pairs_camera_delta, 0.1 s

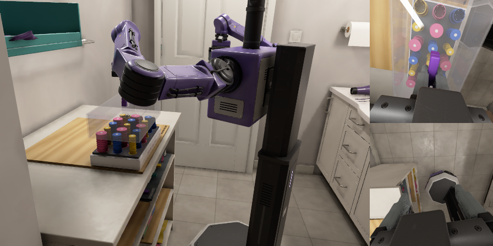R 189 -326 1499, -4 94 34, 100 3 2, 94. L -199 -92 966, -3 94 35, 99 8 -12, 16. Camera 1266, 4 -94 -34

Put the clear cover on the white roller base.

R: position x=+0 y=+0 z=+0 | L: position x=+0 y=+25 z=+9 grip=-10
